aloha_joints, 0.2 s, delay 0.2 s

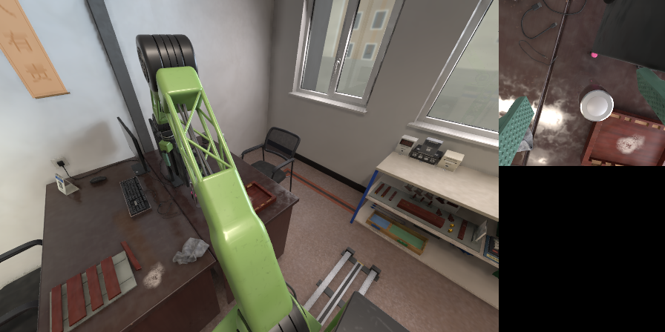R joints 12 41 92 -1 35 141, 942 -196 401, 20 -6 -98, 46 -88 15, 104. Torso joints 801. Base. Camera 2 133 979, 58 -58 -58, -71 -71 0
[0.215, 0.707, 1.610, -0.025, 0.611, 2.453, 1.00, 0.801, 0.000, 0.000, 0.000]

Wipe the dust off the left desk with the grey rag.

[0.208, 0.695, 1.728, -0.014, 0.482, 2.223, 1.00, 0.801, 0.000, 0.000, 0.000]
